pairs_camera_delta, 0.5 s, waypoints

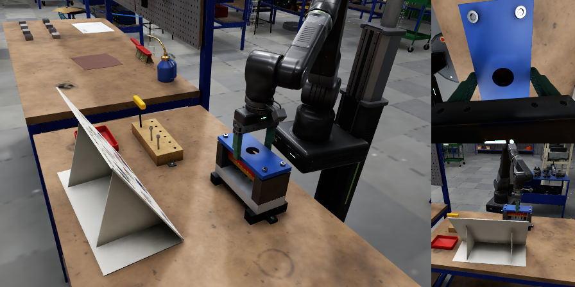R 98 18 906, -6 86 51, -86 22 -46, 90. Base. Camera 624, 6 -86 -51

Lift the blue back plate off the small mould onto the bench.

position x=+3 y=-21 z=-17 rotation rx=-0.2 ry=-0.1 rz=+0.1 grip=-10 | base forward=+0 left=+0 turn_left=+0.0
